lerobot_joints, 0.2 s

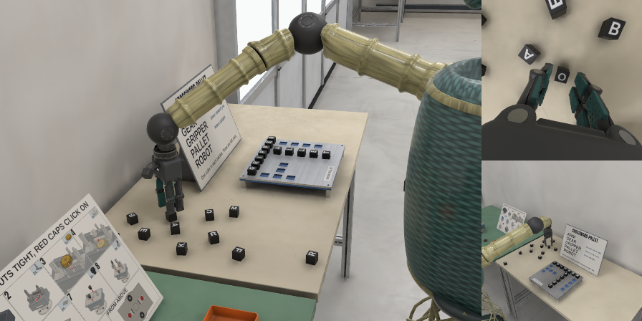R joints 109 5 52 76 -59 -62 -8, 835 112 54, 0 1 -100, 91 -42 0, 42. Torso joints 633. Base. Camera -72 1139 833, 49 -76 -43, -85 -52 -4
{"j1.pos": 109.1, "j2.pos": 4.8, "j3.pos": 52.2, "j4.pos": 75.7, "j5.pos": -59.2, "j6.pos": -62.2, "j7.pos": -8.2, "grip.pos": 38, "t1.pos": 633.4, "forward.pos": 0.0, "left.pos": 0.0, "turn_left.pos": 0.0}

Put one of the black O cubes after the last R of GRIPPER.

{"j1.pos": 108.6, "j2.pos": 4.6, "j3.pos": 51.9, "j4.pos": 75.5, "j5.pos": -59.3, "j6.pos": -61.7, "j7.pos": -8.3, "grip.pos": 38, "t1.pos": 633.4, "forward.pos": 0.0, "left.pos": 0.0, "turn_left.pos": 0.0}
